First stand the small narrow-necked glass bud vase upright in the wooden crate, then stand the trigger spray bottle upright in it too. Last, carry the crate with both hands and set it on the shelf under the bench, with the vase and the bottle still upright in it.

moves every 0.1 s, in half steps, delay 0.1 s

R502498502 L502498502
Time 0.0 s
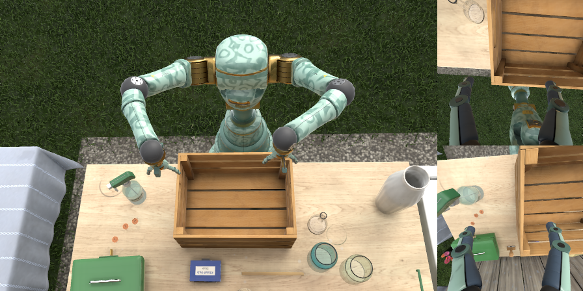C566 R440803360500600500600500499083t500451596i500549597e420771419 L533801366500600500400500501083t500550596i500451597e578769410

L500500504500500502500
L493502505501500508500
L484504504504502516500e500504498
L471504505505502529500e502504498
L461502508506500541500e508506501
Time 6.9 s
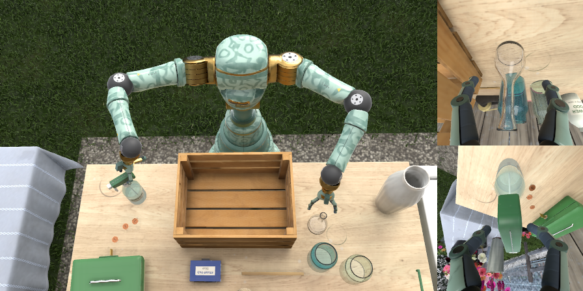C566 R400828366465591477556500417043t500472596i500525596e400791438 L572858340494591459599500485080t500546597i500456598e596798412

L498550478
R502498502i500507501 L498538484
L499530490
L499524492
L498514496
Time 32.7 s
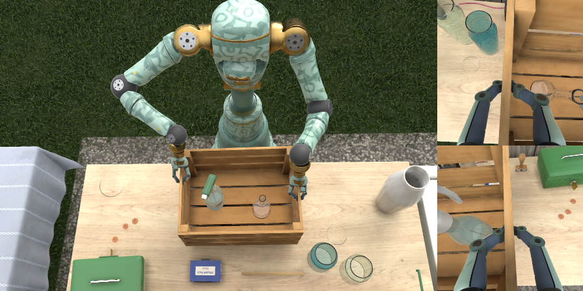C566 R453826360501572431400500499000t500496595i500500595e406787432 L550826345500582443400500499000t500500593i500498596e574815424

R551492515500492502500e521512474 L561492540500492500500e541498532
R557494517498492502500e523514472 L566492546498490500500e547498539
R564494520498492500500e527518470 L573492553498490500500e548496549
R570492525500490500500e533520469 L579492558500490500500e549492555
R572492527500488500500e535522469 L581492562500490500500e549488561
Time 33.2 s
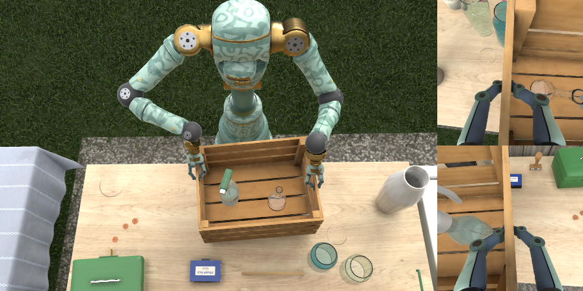C566 R469826363506572431400500491000t500496595i500500595e413792425 L567826356505582443400500491000t500500593i500498596e587814438

R570492527500488500500e539530474 L578492566500488500500e544488564
R568492528500490500500e544536478 L574492567500488498500e540484568
R568494528500490500500 L572492569500488498500e536482570
R565494530498488500500e548536484 L570492571498488500500e527482573
R563492530498486500500e547538488 L567492573498486500500e519486574
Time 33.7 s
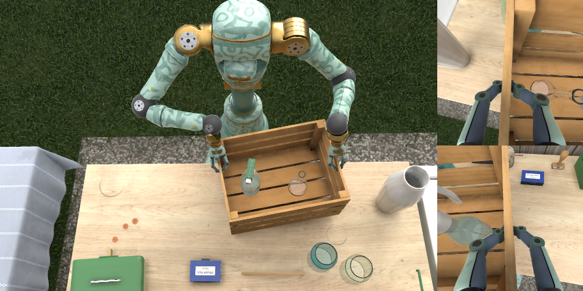C566 R488826370513572432402500481000t500495595i500500594e424801420 L587826373511582444402500481000t500500593i500498596e596811458

R563492530500486500500e548526484 L565492576500486498500e509488573
R561494530500486500500e546516480 L563492576500486498500e499490572
R560494528500486500500e544512482 L559492578500486500500e491494571
R560494528500484500500e546512482 L557492582500484500500e483496571
R560492526500482498500e546508482 L554492583500482498500e478496568
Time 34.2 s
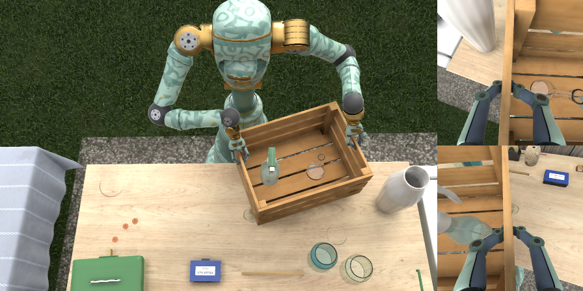C566 R508826378523573435406500466000t500495595i500499594e437807416 L605826395518582446406499467000t500500593i500498596e595809479

R560492526500482498500e546506482 L552492585500482498500e474496566
R558492526498482500500e546504482 L548492587500482500500e470496563
R558492524498480500500e546502484 L544492588500480500500e466494561
R558492524500480500500e545500486 L540492590500478498500e462492559
R558492524500480500500e547500486 L538492592500478498500e459490554
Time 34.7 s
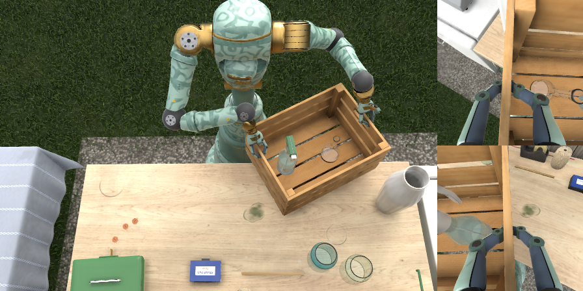C566 R524826383533572439412500452000t500495596i500499594e449808413 L617826415527582450412500452000t500500593i500498596e585808496

R558492524500478500500e545498488 L533492596500480500500e457490552
R558492526500478498500e545498488 L531492595500478500500e455488550
R558492528500478498500e545496490 L527492597500478498500e448500537
R557492530498476500500e545496492 L523492599500478498500e443508527
R555492531500476500500e545494494 L517492600500476500500e445500527
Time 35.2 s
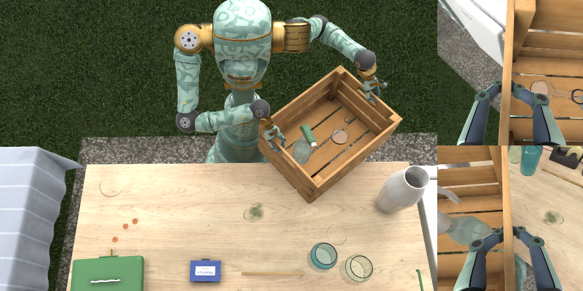C566 R540826389544572447423500436000t500495596i500499594e460808410 L625826439537582456423500436000t500500593i500498596e571808507

R553492533500478500500e545494494 L515492600500476500500e448502521
R553492535500478498500e545494496 L511492599500478498500e447506513
R553492537500478498500e544494498 L505494601500478498500e448498517
R550492541500476500500e544494500 L500494602500476500500e452490520
R548492545500476500500e544494502 L498492602500476500500t500473474e455502506
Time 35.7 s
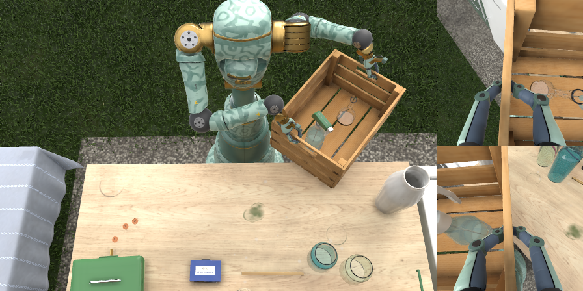C566 R557826399555573459440500420000t500495596i500499594e472807410 L628826467546582466441499420000t500500593i500498596e555808512

R548492547500476498500e544492504 L492492602500478498500e456502502
R544492544498478498500e542492506 L489492599500478498500e457492510
R540490544500480500500e540494506 L485492593502480500500e465484513
R534492543500480500500e535494507 L484492585502482500500e472494503
R528492539500482498500i500468454e529494507 L485492573500482500500e476506494
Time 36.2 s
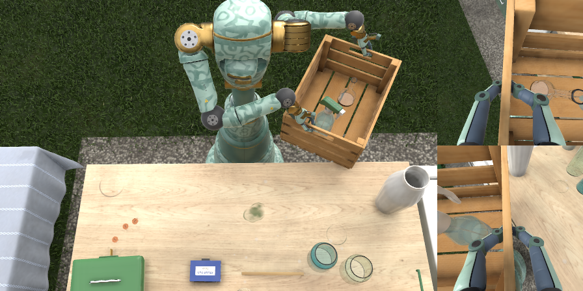C566 R570826411562573471457500410000t500494596i500499594e481806412 L626826491551582475457500410000t500500593i500497596e544808513

R523494534500486498500e526496506 L484494563500484498500
R517504528500488500500e521500508 L485504553500488498500
R514516523500490500500e517504510 L486516545500490500500
R510532519500492498500e511510513 L489532535500492500500
R505542515e505514515 L492542525
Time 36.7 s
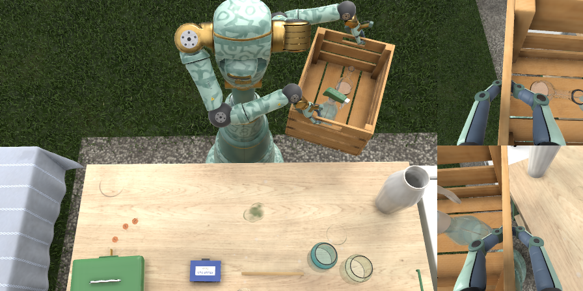C566 R575832418565572477467500406000t500494596i500498594e485807414 L623831504554582481467500406000t500500593i500497596e538809511

R499536508500496500500e503512514 L493536515
R498524504500498500500e501508510 L495524508
R496510502e504504504 L498510504
Re504500500 L498498504
hold
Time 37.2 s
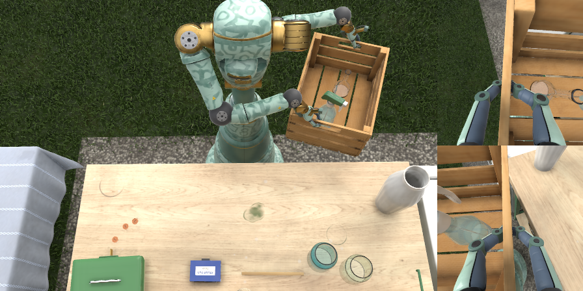C566 R576839418565573478468500405000t500494596i500499594e485810417 L623839505554582481467500405000t500500593i500497596e537811509

hold
hold
R498492502e502514516
Re503532534
Re502536544
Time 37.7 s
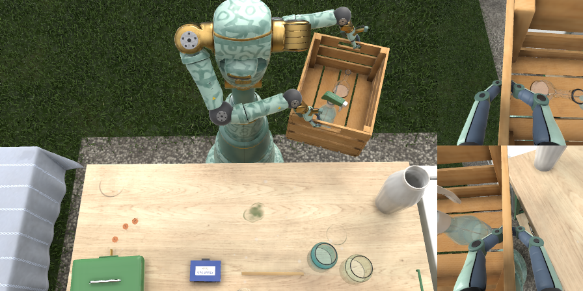C566 R576839418565573478468500405000t500494596i500499594e485813420 L623839505554582481468500405000t500500593i500497596e536811509

Re504534547
Re506526541
hold
hold
hold
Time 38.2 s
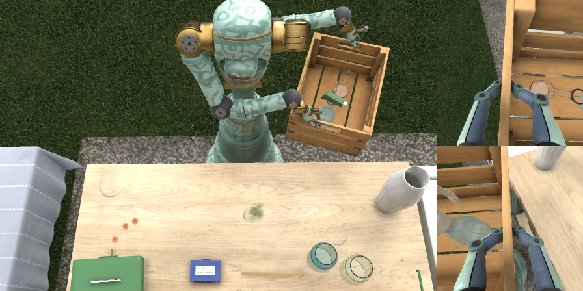C566 R576839418565573478468500405000t500494596i500498594e485819428 L623839505554582481468500405000t500500593i500497596e536811509

R496494502 L498494504
R496500502e502508500 L498500504e503502506
R498506502e504516500 L498506504e503508506
R498512502e504522498 L498512504e503516506
R498518502e504526498 L498518504e503522506
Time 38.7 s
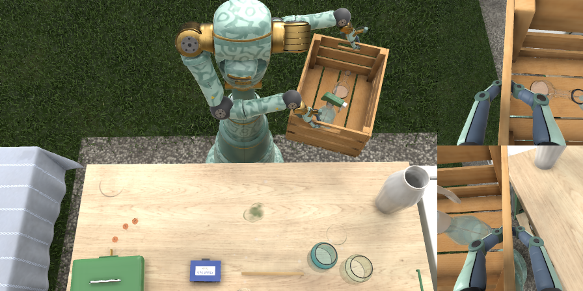C566 R576842418565573478468500405000t500494596i500498594e485822428 L623841505554582481467500405000t500500593i500497596e536814509

R496524502e502534498 L497524506e503528506
R498530502e504538498 L497530506e503532506
R498536502e502540498 L498536504e504536504
R498540502e502542500 L498540504e502538502
R496540502e502542500 L498540504e502538502
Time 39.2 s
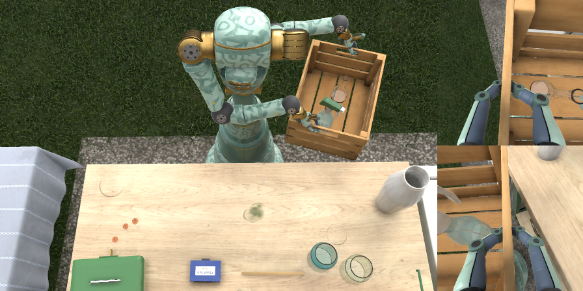C566 R576854418565573478468500405000t500494596i500498594e485833428 L623854505554582481468500405000t500500593i500497596e536824510

R496538502e502542500 L498536504e504536502
R498532502e504540498 L498532504e504534504
R498530502e504540498 L498530504e504534504
R498530502e504540498 L498530504e504534504
R498532502e504540498 L498532504e504534502
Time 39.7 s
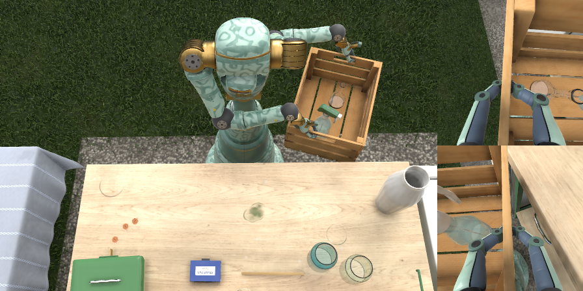C566 R576866418565573478468500405000t500494596i500498594e485845428 L623865505554582481467500405000t500500593i500497596e536834510

R498530502e504540496 L498530504e504534502
R498530502e504540496 L498532504e504536502
R498532502e504542498 L498534504e504536502
R498532502e504542498 L498532504e504534502
R498532502e502542498 L498532504e504534502
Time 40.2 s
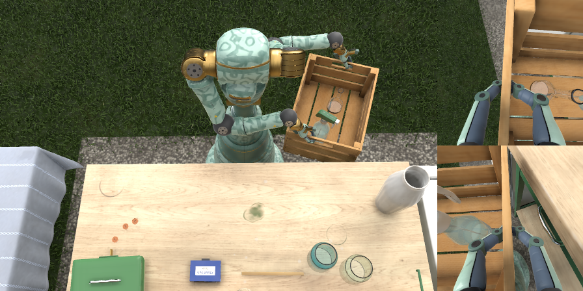C566 R576876418565573478468500405000t500494596i500498594e485857428 L623876505554582481468500405000t500500593i500497596e536845510

R498532502e504540498 L498532504e504534502
R498530502e504540498 L498530504e502534502
R498528502e504540496 L498530504e502534502
R498532502e502542496 L498534504502498500500e502534502
R498532502e504542498 L498532504e504534502
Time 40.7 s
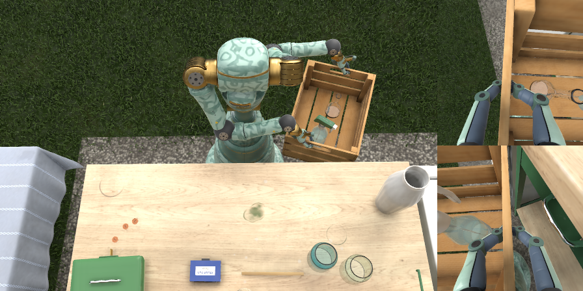C566 R576889418565573478468500405000t500494596i500498594e485869428 L623888505554582482468500405000t500500593i500497596e536855509

R498530502e504542498 L500530504e504534502
R498532502e504542498 L499532506e502534500
R498532502e504540498 L497532506e502534500
R498530502e504540496 L498530504e502532500
R498528502e504540496 L498528504e502532502
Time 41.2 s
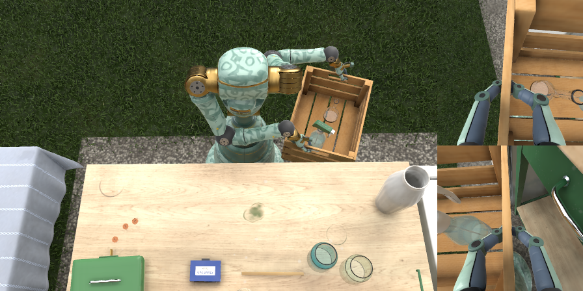C566 R576899418565573478468500405000t500494596i500498594e485880427 L623898505554582482468500405000t500500593i500497596e536865509

R498528502e504540496 L498528504e502532502
R498532502e504542498 L497532506e502532500
R498530504e504542498 L499530506e502532500
R498530504e504542496 L500530504e502532500
R498530502e504542496 L498532504e502532500
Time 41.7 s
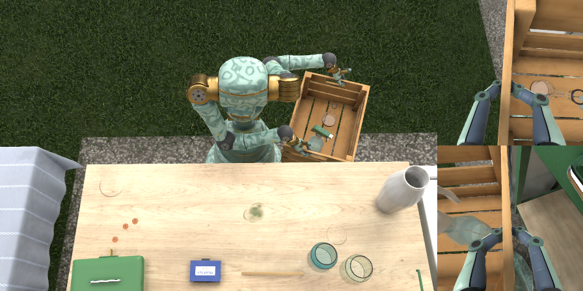C566 R576911419565573478468500405000t500494596i500498594e485892427 L623910505554582482468500405000t500500593i500497596e536875508

R498532502e504542496 L498532504e502532500
R500532502e504542498 L497534506e502534500
R500532502e504542498 L499532506e502532500
R498530502e504542496 L500530504e502532500
R498532504e502542496 L500532504e502532500
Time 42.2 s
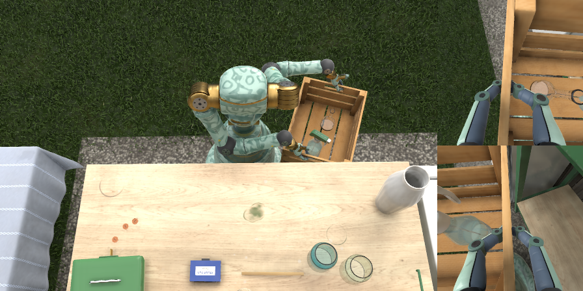C566 R576922418565573478468500405000t500494596i500498594e486904426 L623922505554582482468500405000t500500593i500497596e536885508

R498530502e504542496 L497532506e502532500
R498530502e504542498 L497532506e502532500
R500530502e504542498 L497530506500500498500e502530500
R500528502e504542496 L500530504e502530500
R498524502e505542494 L500526504e504528500
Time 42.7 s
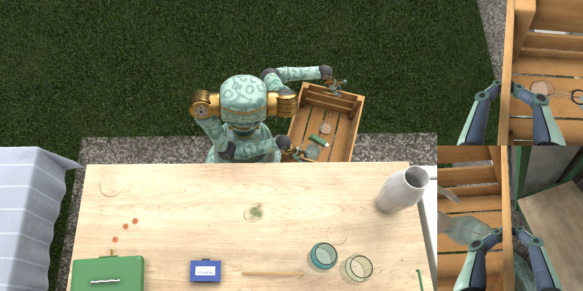C566 R576933418565573478468500405000t500494596i500498594e486916426 L623932505554582482468500405000t500500593i500497596e536895507

R498518502e507540495 L500520504e504526502
R500512502e506530497 L497514506e502518502
R500504502e504518498 L497508506e504512502
R498498504e502508500 L499500506e506504503
Re502502500 Le506498503
